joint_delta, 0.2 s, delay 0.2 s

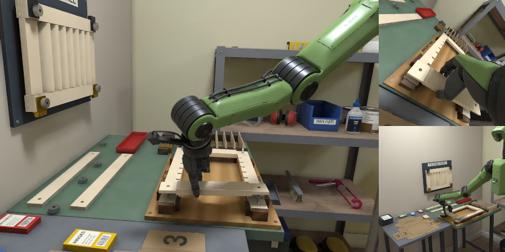R joints 31 32 45 -110 123, 390 -516 60, -9 8 -99, -87 -49 3, 41, tips 12 18 124, 24 74 125, 6 75 125, -10 43 56. Torso joints 841. Base. Camera 946 -182 364, -82 -53 -23, -55 83 4

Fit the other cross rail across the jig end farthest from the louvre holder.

R517493442544506485t506536489i498481496m499481494r500500500 B500500500
